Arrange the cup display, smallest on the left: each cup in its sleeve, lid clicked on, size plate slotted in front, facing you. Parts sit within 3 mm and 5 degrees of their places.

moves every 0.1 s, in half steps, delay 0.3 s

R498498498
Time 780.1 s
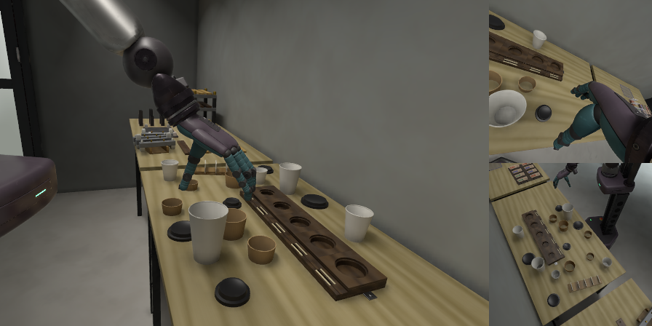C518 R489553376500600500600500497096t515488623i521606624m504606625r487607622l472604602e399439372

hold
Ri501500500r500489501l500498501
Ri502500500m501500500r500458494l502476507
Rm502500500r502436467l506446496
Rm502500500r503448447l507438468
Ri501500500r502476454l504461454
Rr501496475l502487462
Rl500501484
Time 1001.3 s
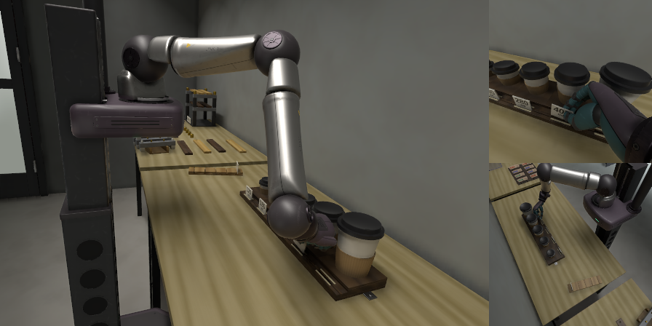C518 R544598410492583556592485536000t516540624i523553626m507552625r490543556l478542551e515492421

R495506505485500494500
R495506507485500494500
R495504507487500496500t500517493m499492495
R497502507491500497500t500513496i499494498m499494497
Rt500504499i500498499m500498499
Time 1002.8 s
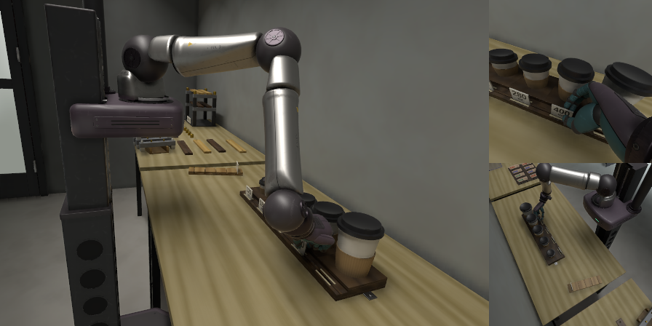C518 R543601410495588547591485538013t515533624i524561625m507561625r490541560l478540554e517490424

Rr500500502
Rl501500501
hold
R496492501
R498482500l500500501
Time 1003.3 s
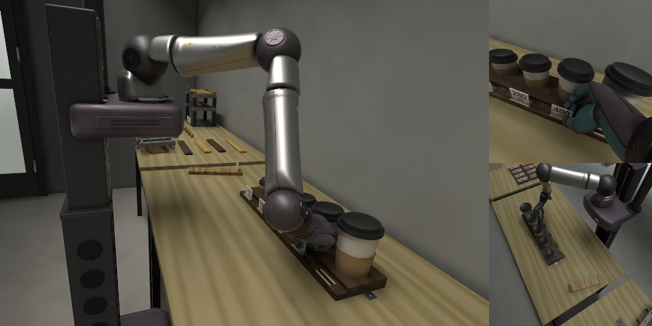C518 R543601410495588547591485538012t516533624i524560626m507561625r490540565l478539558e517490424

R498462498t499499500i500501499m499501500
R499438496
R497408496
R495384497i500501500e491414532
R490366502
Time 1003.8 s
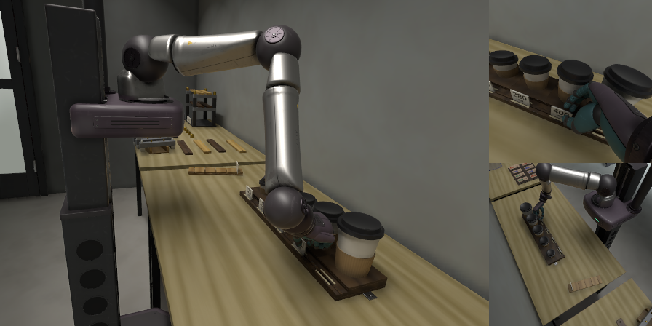C518 R543599410495588547591485538013t515533624i524560626m507561625r490541566l479539559e516488425

R485358508502502500500
R475362524502504502500
R466372540502506502500
R458392567505508503500
R451416592505510505500
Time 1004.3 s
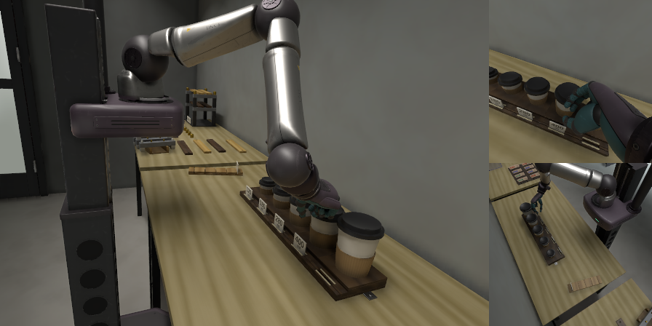C518 R543576410495588546592485537014t515532624i524561625m506562625r490541566l479539560e514471431

R450446613505512505500
R451470627505514505500
R456490636507514505500e466450582
R461504640507514505500
R465514641507512505500
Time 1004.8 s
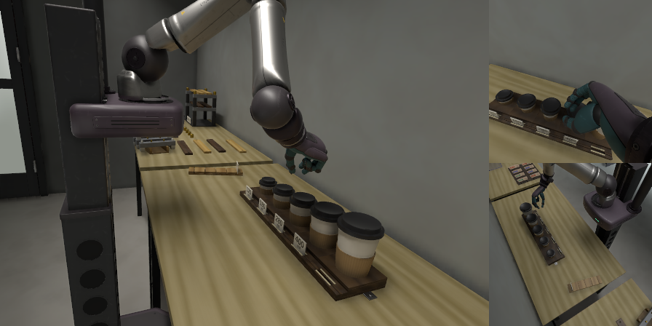C518 R535555424497587548594487531014t515532624i523561625m506562625r490541566l479539560e506450444

R466520639505512503500
R468524638505512503500
R468526638505512503500
R470528638505512503500e483502577
R470530638505510503500e484508581
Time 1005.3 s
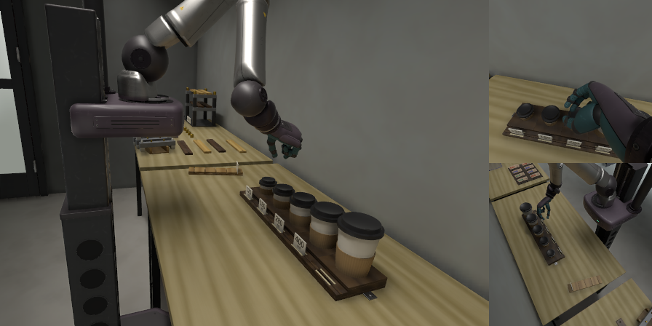C518 R528555452499585552597488521014t515532624i523561625m506562625r490541566l479539560e499441460

R470532638505510503500e483514586
R470532638505510503500e479516586
R470532636504510501500e477520590
R468534634504510501500e472524593
R466534635504510501500e466526594
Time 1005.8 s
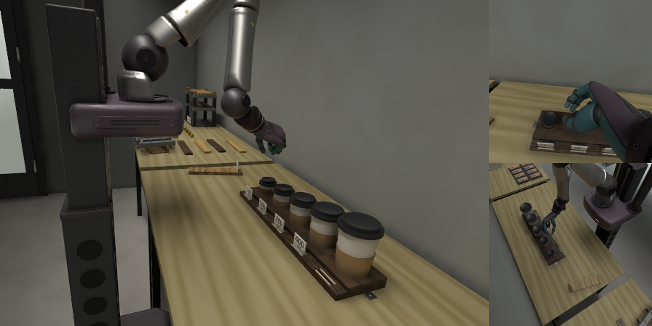C518 R522561481501584555599490513014t515532624i524562625m506562625r490541566l479539560e495441476

R464536635504508501500e460528595
R462536633504508501500
R457538632502508502500
R455540628502506502500
R450546625
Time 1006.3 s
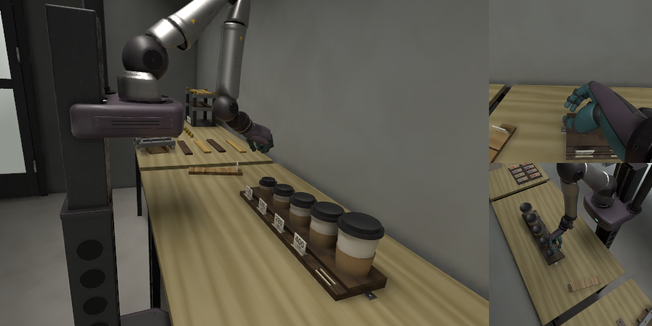C518 R516568510503582557599491506014t515532624i524562625m506562625r490541566l479539560e490445495

R450552621502502500500
R447560615e450558582
R449566603
R458570583
R470564557500502500500
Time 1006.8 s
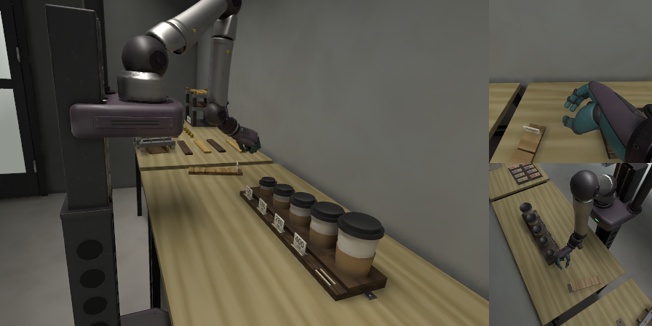C518 R507578537505581558600492503014t515532624i524562625m506562625r490541566l479539560e480453512

R485550535
R493534517
R499520506
hold
hold
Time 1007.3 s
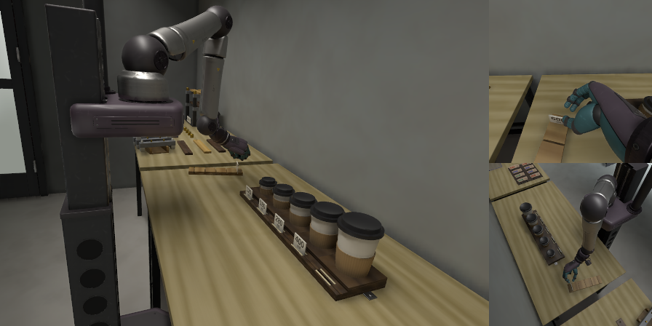C518 R500591554505581558600492502014t515532624i524562625m506562625r490541566l479539560e474466524

hold
hold
hold
hold
R499498494
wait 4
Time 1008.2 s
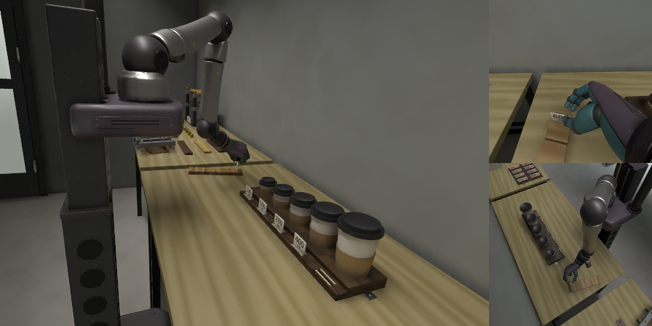C518 R500594555505581558600492502014t515532624i524562625m506562625r490541566l479539560e474469525

R502506498500498500500t500502500m500499500
R502516500t501508498i500498499m500496498r500500499l500500499
R502526502t501503499i500499500m500498499r500499500l500499500
R501530506500498500500t501509497i499496499m500496498r500500498l500500498
R501528506t501512496i499494498m500495498r500500497l501500497
R501522504t499499502i500498501m500498502r500500501l500500501
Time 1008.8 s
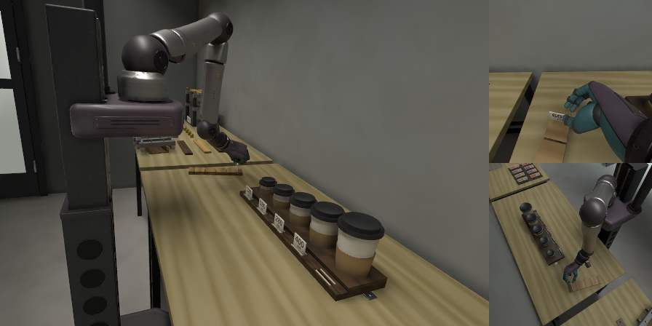C518 R500595554505581558600492502009t515536623i523561624m506559624r490541565l479539559e475470526

R501516504t499491503m500504502
Rt499491503i501505502m500503502l500500502
R498506502t500505498i500498499m500497498r500501500
Rt501516495i499494498m500492497r500500497l501500497
Rt500504500i500495500m500496500r499500500l501500500
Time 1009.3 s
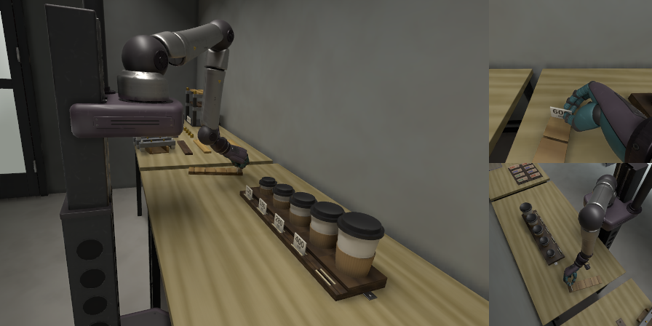C518 R500601556504581558600492503007t515536624i523558625m506559625r490540566l478539560e476475527

Rt500495502i500501501m500502501r500500501l500500501
Rt500501499i500499499m500499499r500500501l500500501
Rt501511496i499496498m500496498r500500497l500500498
R500490498t502517494i499492497m500491497r500500497
R499478494r500500497l501500497
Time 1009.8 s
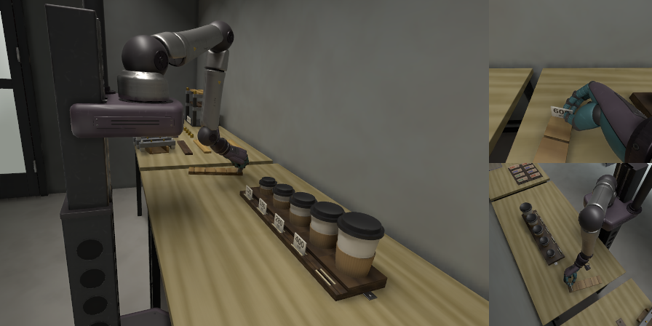C518 R500601556504581558600492503001t515540624i523556625m506556625r490540565l479539559e476476527

R504466485i499492497m499492497r500500497l501501497
R510458470
R517460441502498500500r500500497l500500498
R525462413r500500497l500500498e535472466
R531468386502496500500e549484460
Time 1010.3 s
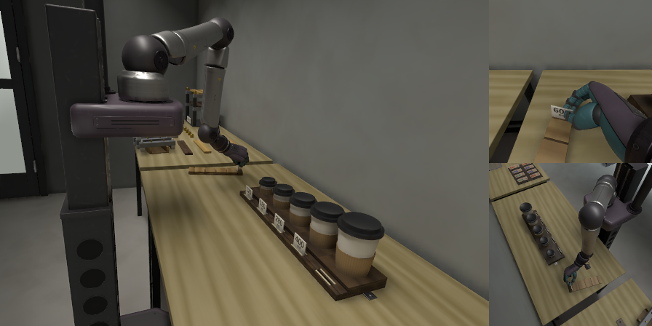C518 R500598555504581558600492503000t516542623i524555625m506555625r490540561l479540555e476473526

R533474372502496502500m500493496r500501498l500501498e558494455
R534480361502494502500e565508452
R531482360504494501500
R529484358504494501500r499501499l500501499
R527486358504494501500
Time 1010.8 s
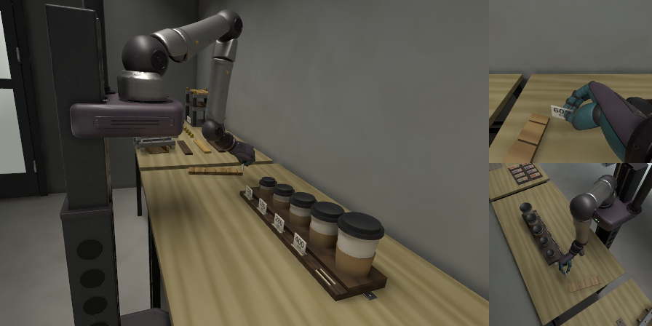C518 R506591536503581559600492505000t516542623i524555624m506554624r490540558l479540553e483468519

R527488356504494501500e575532434
R527488356504494499500r500501499e571538433
R525490357502492500500e568540427
R525490357502492500500e565542421
R525490357504492501500e562542416
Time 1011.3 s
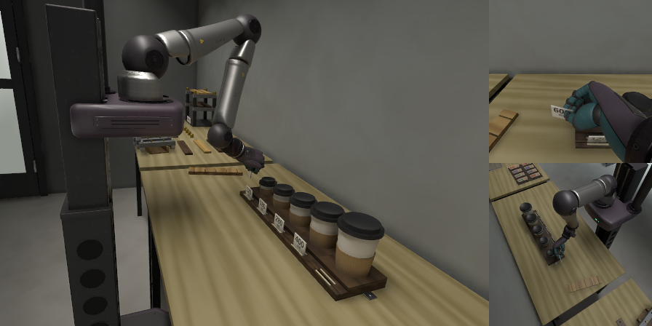C518 R513588507500579561599493509000t516542623i524555624m507555624r490542557l478541551e498472507

R524492355504494501500e559542410
R527494356504494501500e553544409
R527494356502494502500e546544404
R527496356502492502500e540546405
R527496356502494502500
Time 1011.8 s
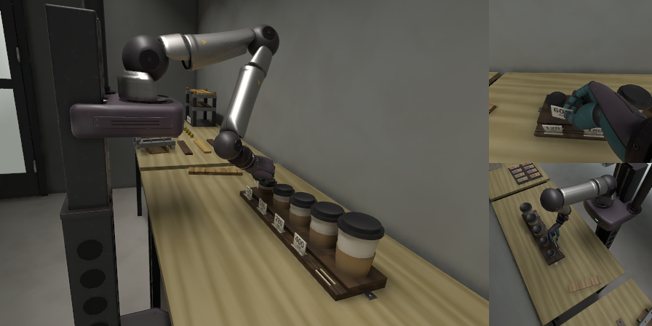C518 R518586478497578563599493514000t516542623i524555624m507554624r490542556l478541551e512481491

R527498358502494502500e529526382
R529498358502494502500e522512367
R531500360502494500500e514508366
R533502359502494500500e503504360
R535504359502494500500e496510367
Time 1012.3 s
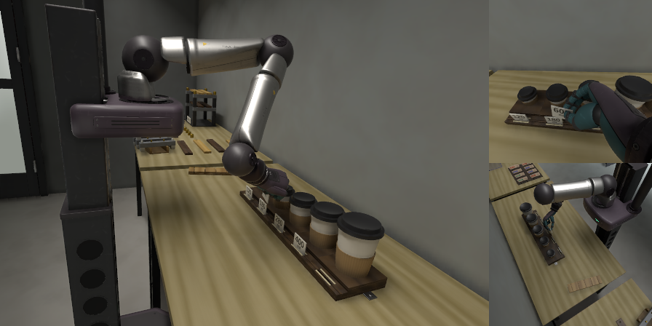C518 R524585449493577564598494519000t516542623i524555624m507554624r490542556l478541551e520489470

R537504361502494500500e492522380
R540506362502494500500
R542512364502494502500
R547516367502494502500
R551518371
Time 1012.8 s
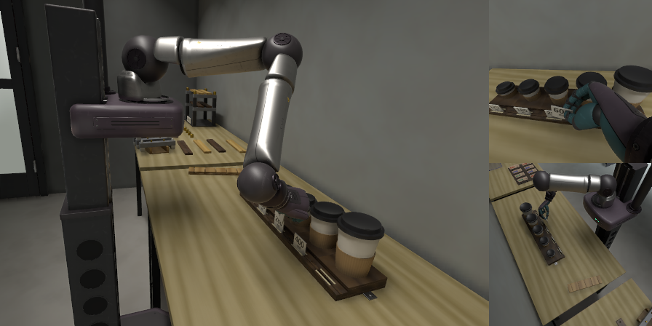C518 R531586420490575565597493523000t516542623i524555624m507554624r490542556l478541551e521491443

R558522378500496500500
R564528387
R566532413500498498500
R562534440
R550530472
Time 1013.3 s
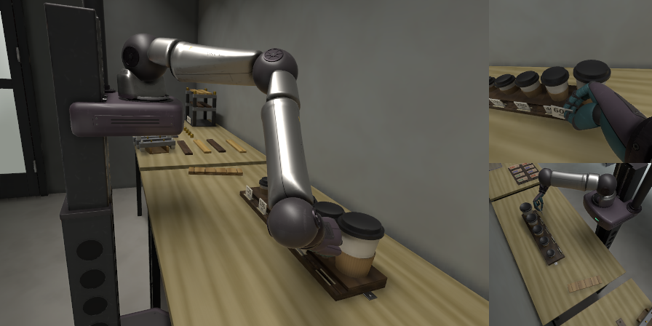C518 R542590393486574566596494527000t516542623i524555624m507554624r490542556l478541551e515501420

R538522494
R523514505
R513506504
hold
R500500502
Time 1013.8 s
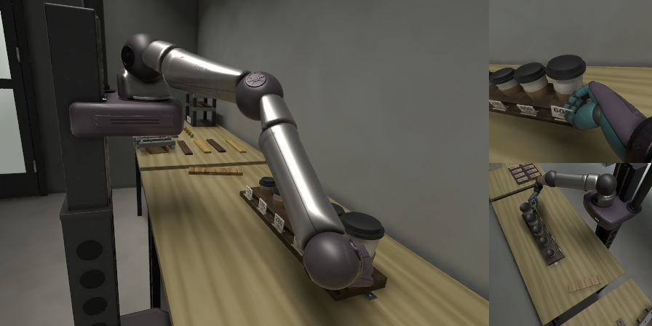C518 R553596383485574566596494528000t516542623i524555624m507554624r490542556l478541551e507514407

hold
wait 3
R497496505
hold
hold
R496498503
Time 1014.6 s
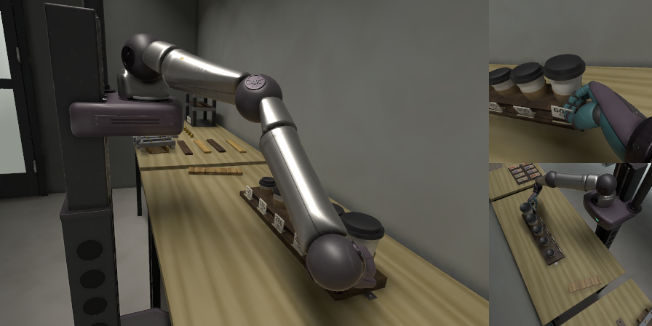C518 R554597384486574566596494527000t516542623i524555624m507554624r490542556l478541551e507515407

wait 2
R496500501501498496500
R496500501501498494500
R494502499503496491500
R494502499500496490500
R494504499
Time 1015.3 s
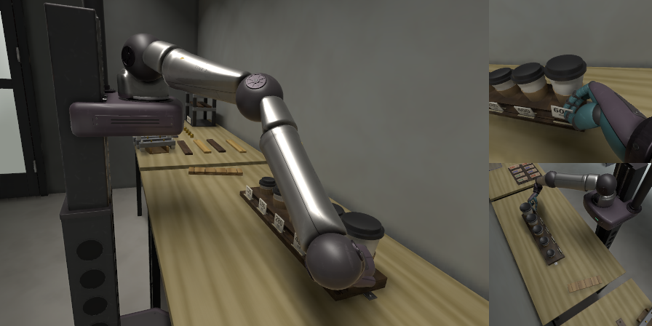C518 R554597384486574566596493528000t516542623i524555624m507554624r490542556l478541551e507514407

R496504501
R498506500
R498508500
R500506498
R499506496
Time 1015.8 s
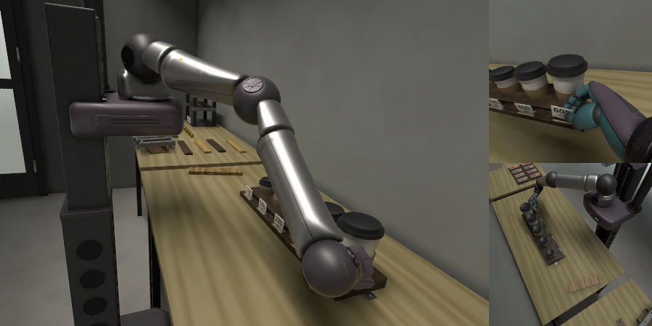C518 R553598384489574566595488530000t516542623i524555624m507554624r490542556l478541551e506516406

R498504498496500499500
R496504503491500495500
R495504507487500494500
R495504509485500494500
R495504507487500496500
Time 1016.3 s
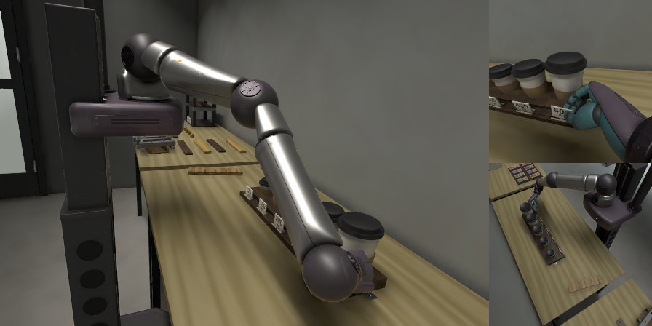C518 R553600383489575565595488530000t516542623i524555624m507555624r490542556l478541551e505518405

R497502505491500495500t501510496i498495498m499494497
Rt500503499i499498499m500498499
Rt500499500i500501500m500501500
Rt500497500i501503500m500503500
Rt500497500i501503500m500503500
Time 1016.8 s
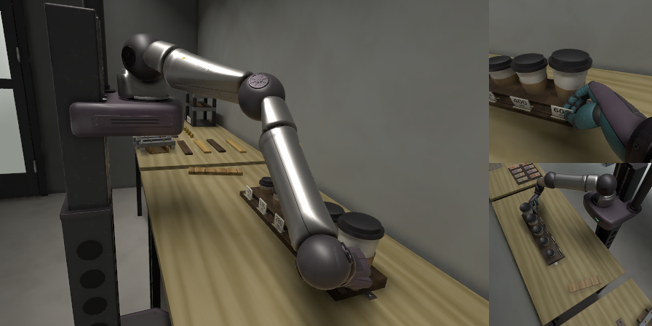C518 R553601384492580559594487531000t516542623i523555625m506554624r490542556l478541551e508514409

hold
Rt500497500m500502500r500499502l500500501
Rt500497501r500500504
Rt500497501i499501501m500502501r500499503l501498505
Rt500497501r500499506l500499503
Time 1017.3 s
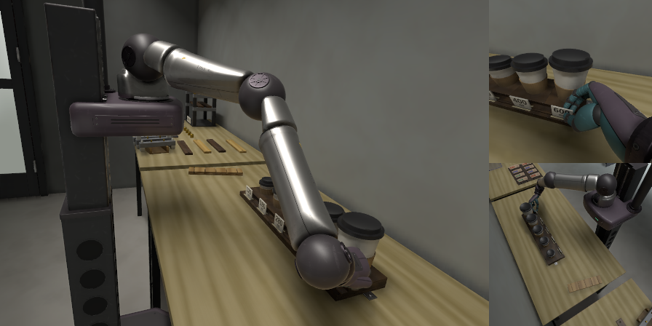C518 R553601384492581559594487531005t515538623i524559625m506558624r490542556l478541551e509514410

Rr500499505l501498505
Rr500499505l500499504
Rr500500502l501499504
Rr500500502
R498492500
